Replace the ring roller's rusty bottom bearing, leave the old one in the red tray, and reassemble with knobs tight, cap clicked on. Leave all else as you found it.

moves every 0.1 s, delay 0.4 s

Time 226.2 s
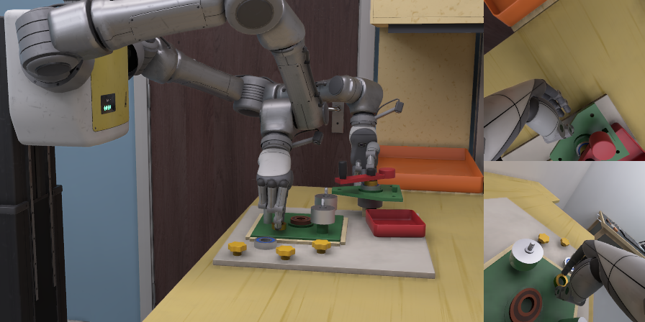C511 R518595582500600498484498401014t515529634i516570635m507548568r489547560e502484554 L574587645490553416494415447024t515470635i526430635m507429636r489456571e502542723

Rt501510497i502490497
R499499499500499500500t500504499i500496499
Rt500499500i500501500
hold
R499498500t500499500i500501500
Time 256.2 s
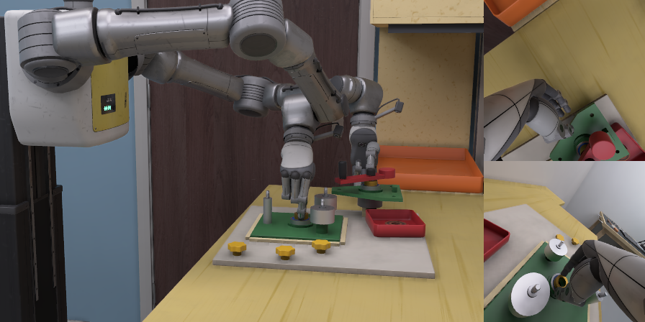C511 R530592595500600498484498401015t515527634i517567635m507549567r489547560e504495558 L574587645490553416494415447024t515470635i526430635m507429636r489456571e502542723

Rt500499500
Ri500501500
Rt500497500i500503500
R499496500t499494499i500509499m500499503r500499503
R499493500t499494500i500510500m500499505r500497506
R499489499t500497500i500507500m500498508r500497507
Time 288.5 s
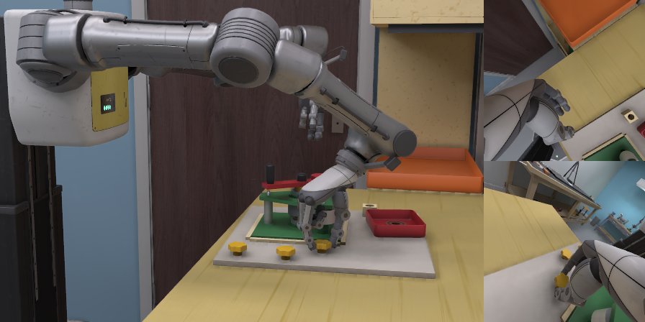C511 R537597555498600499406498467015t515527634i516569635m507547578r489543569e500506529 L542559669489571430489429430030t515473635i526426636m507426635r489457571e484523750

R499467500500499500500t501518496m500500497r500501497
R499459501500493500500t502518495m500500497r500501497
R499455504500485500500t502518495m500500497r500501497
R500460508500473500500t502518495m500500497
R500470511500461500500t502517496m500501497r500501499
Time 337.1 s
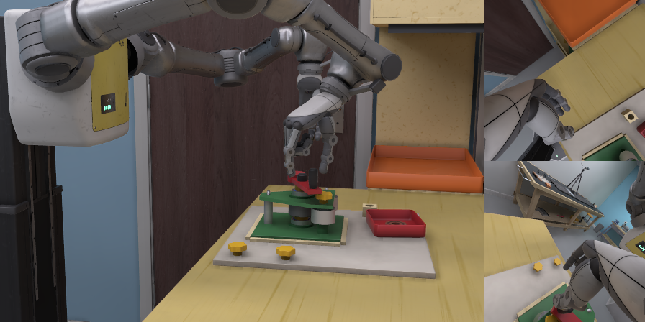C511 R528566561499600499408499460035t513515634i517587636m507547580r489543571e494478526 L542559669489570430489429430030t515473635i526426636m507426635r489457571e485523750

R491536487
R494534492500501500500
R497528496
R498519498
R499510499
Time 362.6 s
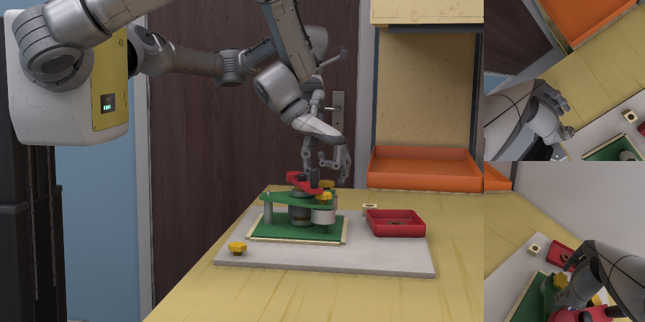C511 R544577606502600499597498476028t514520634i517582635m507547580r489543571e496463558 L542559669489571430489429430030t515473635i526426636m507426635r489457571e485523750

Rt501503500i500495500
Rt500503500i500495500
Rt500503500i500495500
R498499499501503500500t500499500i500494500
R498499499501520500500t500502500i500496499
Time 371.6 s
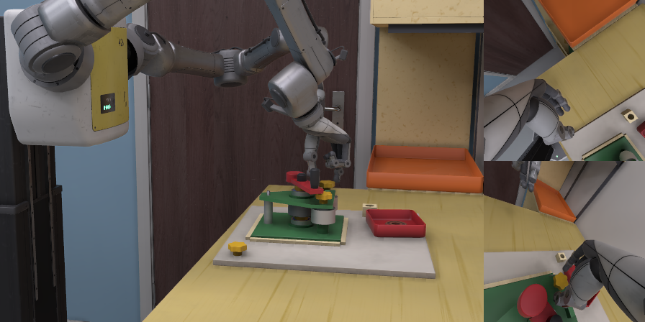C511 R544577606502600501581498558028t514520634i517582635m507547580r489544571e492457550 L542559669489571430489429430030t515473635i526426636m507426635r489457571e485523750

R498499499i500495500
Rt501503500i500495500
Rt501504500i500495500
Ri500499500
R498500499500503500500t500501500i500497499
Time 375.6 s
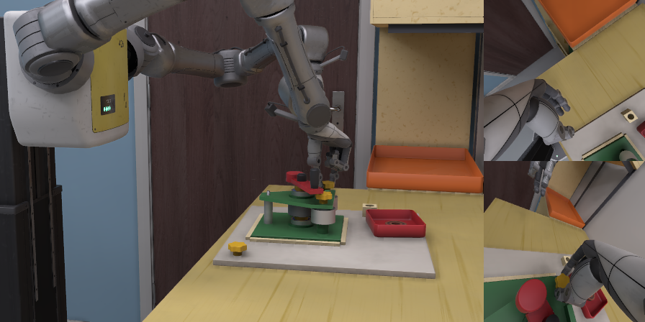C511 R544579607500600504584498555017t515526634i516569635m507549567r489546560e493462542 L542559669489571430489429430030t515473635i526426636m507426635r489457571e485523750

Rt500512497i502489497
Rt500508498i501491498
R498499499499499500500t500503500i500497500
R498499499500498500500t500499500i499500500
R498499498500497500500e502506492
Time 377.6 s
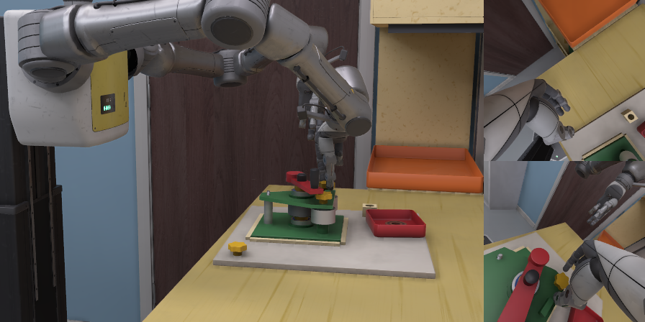C511 R544578605500600502472498596029t513519634i516582636m507547580r489543571e498493526 L542559669489571430489429430030t515473635i526426636m507426635r489457571e484523750

R498499501499443500500
R498498501499444500500
R498498501498449500500
R498498500498457500500
R498498500499474500500
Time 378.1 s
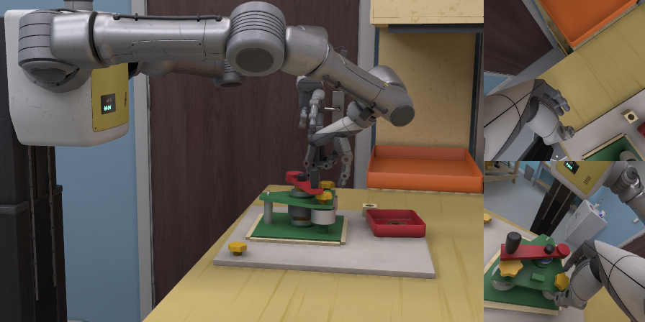C511 R544578605499600502403498526029t513519634i516582636m507547580r489543571e504503555 L542559669489571430489429430030t515473635i526426636m507426635r489457571e485523750

hold
hold
hold
R496501499499498500500t500502500i500498500
R495503499499497500500t501505500i500494500
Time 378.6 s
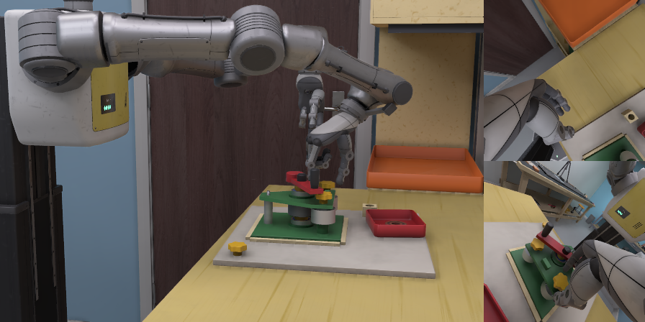C511 R544577605498600500406498467029t513519634i516582636m507547580r489543571e504503569 L542559669489571430489429430030t515473635i526426636m507426635r489457571e485523750

R496503499
Rt501504500i500494500
Rt501504500i500494500
R498499499i500494500
Rt501504500i500494500
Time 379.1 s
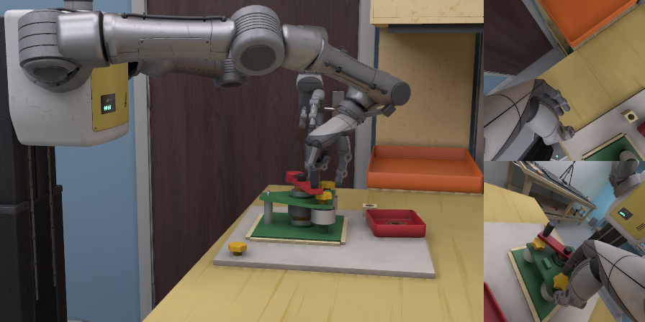C511 R543579605498600499407498464023t514523634i516578636m507547580r489543571e504503571 L542559669489571430489429430030t515473635i526426636m507426635r489457571e485523750

R498499499500503499500t500499500i500494500
R497499499500516499500i501494500
R497499499501532500500t501507499i501493498e501508482
R498500499501544500500t502520495i503482493m500500497r500501497
R499500499501550500500t503531490i504473488r500500497
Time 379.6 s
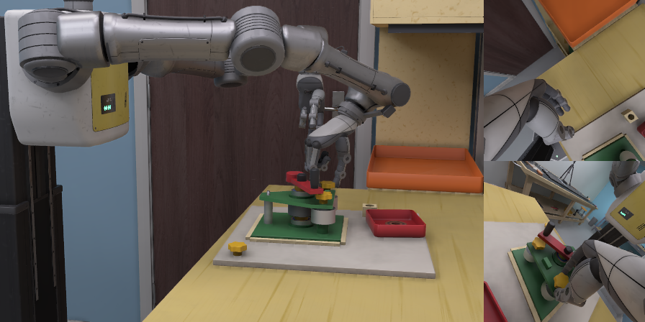C511 R544579605498600499406498465017t514525634i516571636m507547580r489543571e504503570 L542559669489571430489429430030t515473635i526426636m507426635r489457571e485523750

R498499499501552500500t503532489i505471487m500500496r500500497
R498499499501552500500t503531489i506470487m500500497r500500497
R498499499501546500500t503531489m500500497r500500497e492491452
R498498498501539500500t503531489m500500497r500500497
R498499498501535500500t503531489m500500497r500501497
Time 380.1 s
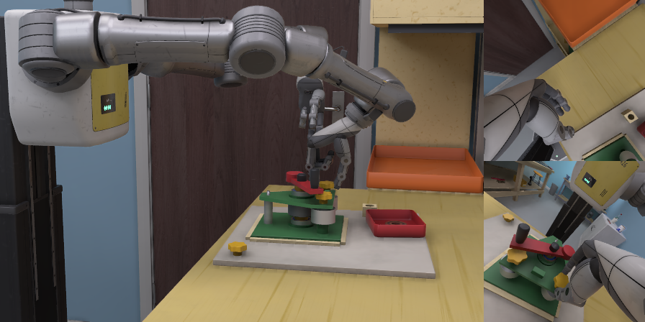C511 R543579606499600500408499539014t515527634i516568635m507547577r489543568e504503552 L542559669489571430489429430030t515473635i526426636m507426635r489457571e485523750

R498499499501534500500t503531489m500500497r500501497
R498498498501532499500t503531489m500500497r500501497
R498498498501530499500t503531489m500500497
R497498498501519499500t502531490m500500497r500501498
Rt502530490m500501498
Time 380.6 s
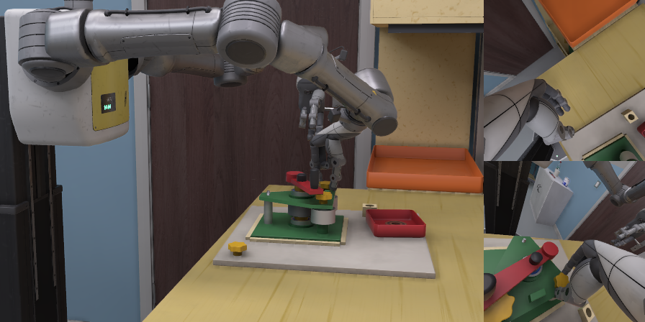C511 R544579606499600501456499590014t515527634i516568635m507547572r489544563e500497531 L542559669489570430489429430030t515473635i526426636m507426635r489457571e484523750

Rt502530489m500501498r500501499
R498499498500500500500t502531489r500501499
Rt502531489
Rt502530490
R497499498500502500500t502530490
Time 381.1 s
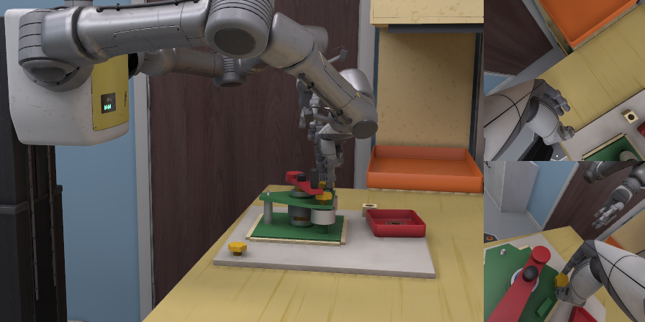C511 R544579606500600502483498598015t515528634i516569635m507548568r489546560e497494524 L542559669489571430489429430030t515473635i526426636m507426635r489457571e484523750

R498499499500514500500t502530489
R498499499500526500500t502530489
R497499498500532499500t502531489
R498499498500532499500t502531489
R498499499500521499500t502530490
Rt501530490
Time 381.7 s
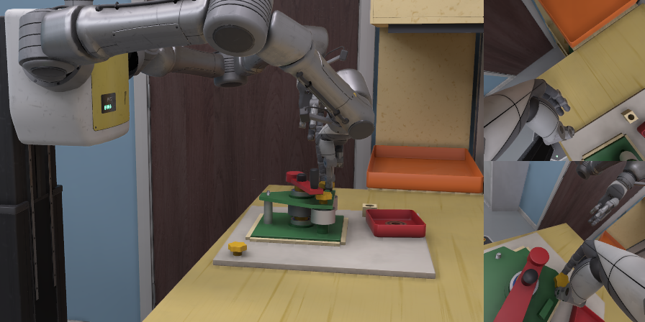C511 R544579606500600502502498600015t515528634i516568635m507548568r489546560e496491522 L542559669489571430489429430030t515473635i526426636m507426635r489457571e485523750

R497499498t501530489
Rt501531489
R497499498500503500500t501530489
R497499499500514500500t501530489
R497499499500526500500t501530489
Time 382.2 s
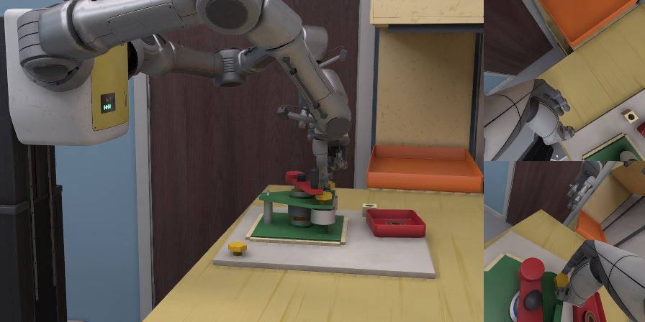C511 R544579606501600502531498595015t515528634i516569635m507548568r489546560e494484521 L542559669489571430489429430030t515473635i526426636m507426635r489457571e484523750

R497499499500533500500t501531489
R497499499500533500500t501531489
R497499498499521499500t501531489
R497499498499509499500t501531489
Rt501531489
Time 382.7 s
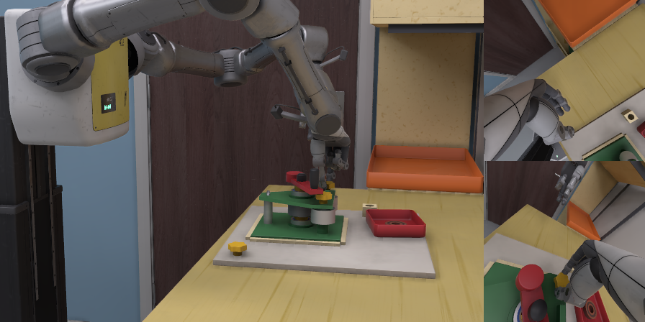C511 R544579606501600502558498582015t515527634i516568635m507548568r489546560e494474527 L542559669489571430489429430030t515473635i526426636m507426635r489457571e484523750

Rt501531489
R497499499500504500500t501531489
R497499499500515500500t501531489
R497498499500528500500t501531489e500479537
R497498499499534500500t500531489e500480541
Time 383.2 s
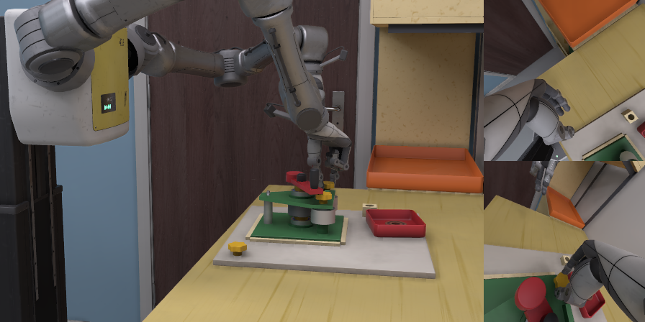C511 R544579606502600502571497570015t515527634i516568635m507548568r489546560e494468533 L542559669489571430489429430030t515473635i526426636m507426635r489457571e485523750

R497499499499534500500t500532489e501488535
R497499498499523499500t500532489
Rt501533489i505471488
Rt501532489
Rt500532489
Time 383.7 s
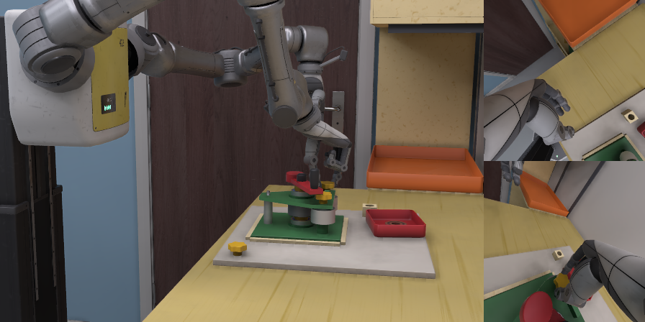C511 R545579606502600502593498536016t515526634i517568635m507548567r489546560e493461546 L542559669489571430489429430030t515473635i526426636m507426635r489457571e484523750

Rt500525493i502477492
Rt500508498i500492498e501502501
Rt500499500i499500500
Ri500501500e502504498
R497498498t500499500e502504497
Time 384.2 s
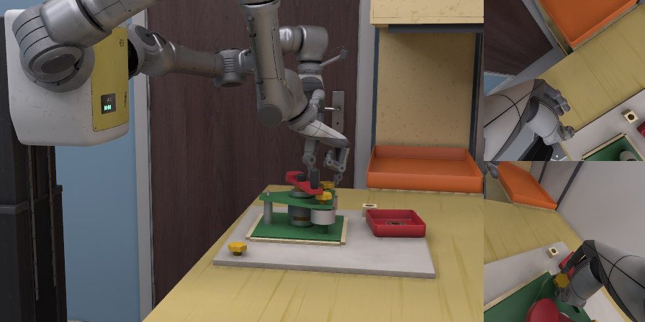C511 R544579606503600501596497529016t515526634i518569635m507548568r489546560e493460548 L542559669489571430489429430030t515473635i526426636m507426635r489457571e485523750

R498495497i500500499e500501496
R499488498t500497500i500501499e497496496
R499476498t499495500i499505499m500499504r500499503e492488493
R498466499t499493500i498510499m500499506r500499506e489483489
R496463498500497500500t499492500i499512500m500500507r500499507e486483484
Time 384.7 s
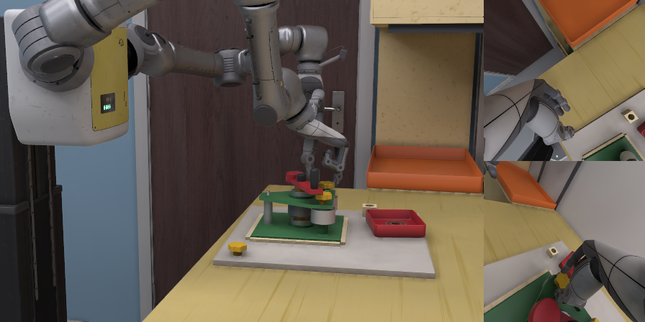C511 R544578606502600501596497528020t514525634i518573636m507548568r489546560e493461545 L542559669489571430489429430030t515473635i526426636m507426635r489457571e485523750

R495465496499493500500i499509500m500500507r500499506e486487477
R491476490499484500500m499500506r500499505e487497466
R486487484500474500500t500499500r500499504
R479498477501463501500m500500502
R474503472500454501500m500500501
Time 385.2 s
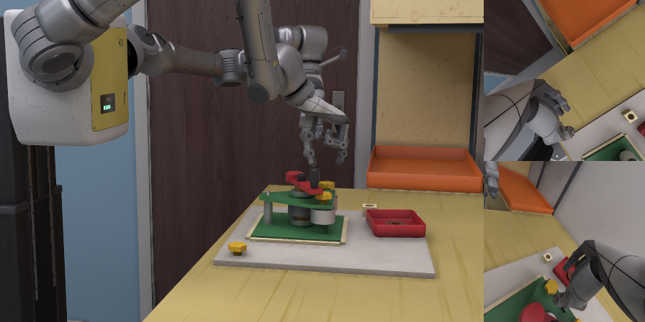C511 R543563605503600501595497532035t513516634i517585635m507547575r489545567e487453537 L542559669489570430489429430030t515473635i526426636m507426635r489457571e485524750

R471506468500447500500m500500501
R469507466500443500500e491514472
R468508465500442501500e497517480
R467508465500442502500e502525482
R468508465499442502500e506534483
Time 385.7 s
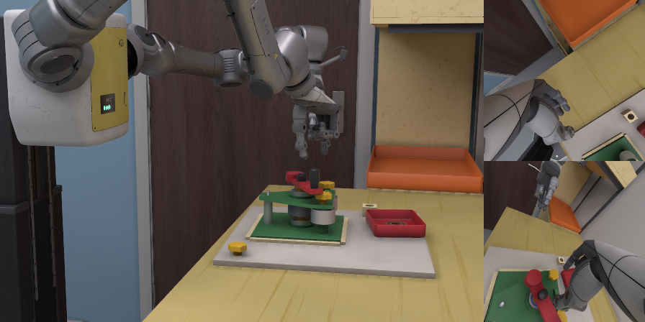C511 R533561594503600501553498585036t513514634i516586635m507547580r489544571e480457515 L542559669489571430489429430030t515473635i526426636m507426635r489457571e485524750

R468508464498443502500e509535488
R468509463498443502500e512527498
R468508464498442502500
R468508466498442501500
R468509467498443501500
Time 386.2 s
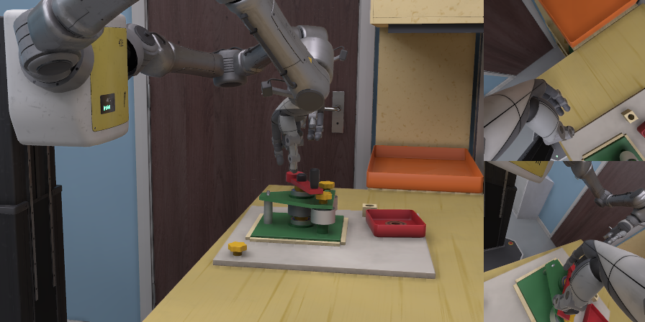C511 R517564577501600503454498589036t513514634i516586635m506547580r489544571e479469504 L542559669489571430489429430030t515473635i526426636m507426635r489457571e484524750

R470515468497446501500
R473522471497450501500e512502516
R480532477498462501500e514509516
R486539484498473501500
R491540490498484501500
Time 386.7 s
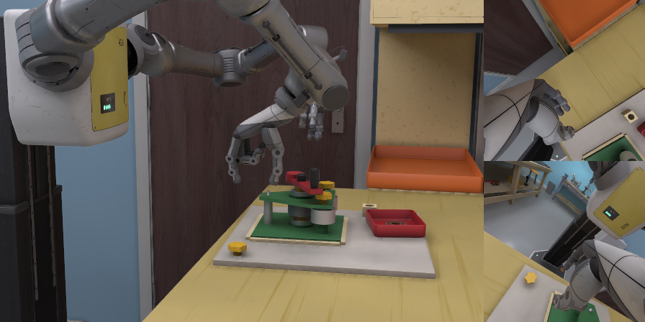C511 R502569559500600502400499509036t513514634i516586635m506547580r489544571e482472507 L542559669489571430489429430030t515473635i526426636m507426635r489457571e484523750

R494535494498492500500
R497526497
R498516499e505517500
R498507499500500500500
hold
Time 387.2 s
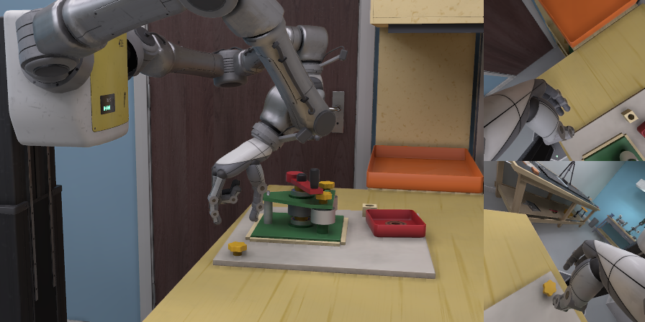C511 R496588552498600499406498465036t513514634i516586635m506547580r489544571e489480512 L542559669489571430489429430030t515473635i526426636m507426635r489457571e485524750

R499500499
hold
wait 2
R499504499t500502500i500497500
R500509499500501500500t501503500i500495500
R501512499
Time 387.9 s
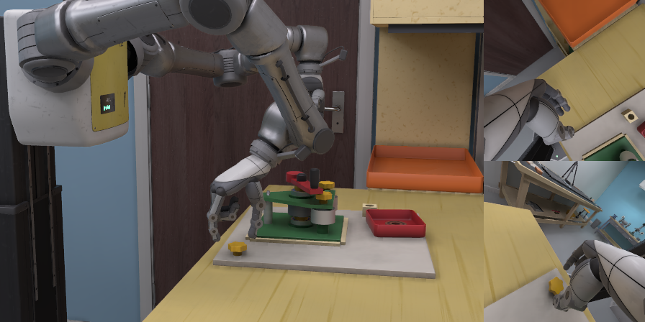C511 R496592552498600499406498465036t513514634i516586635m506547580r489544571e490484512 L542559669489571430489429430030t515473635i526426636m507426635r489457571e484523750

R501512499500502499500t501503500i500496500
Ri500496500
R499502500t501502500i500496500
Rt501503500i500496500
Rt501504500i500496500
Rt501504500i500496500
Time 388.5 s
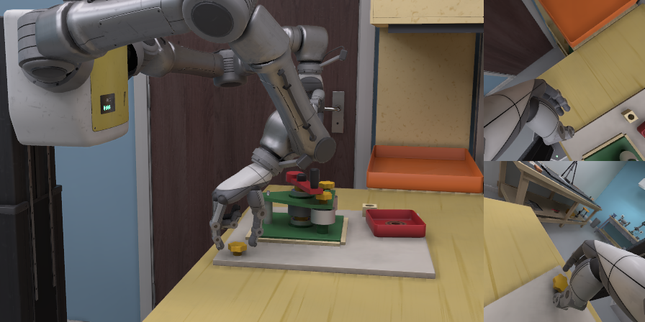C511 R496597551498600499406498467030t513518634i517581635m506547580r489544571e491488513 L542559669489571430489429430030t515473635i526426636m507426635r489457571e485523750

Rt501504500i500496500
Rt500504500i499496500
Rt500504500i499496500
Rt501504500i500496500
Rt500504500i500495500
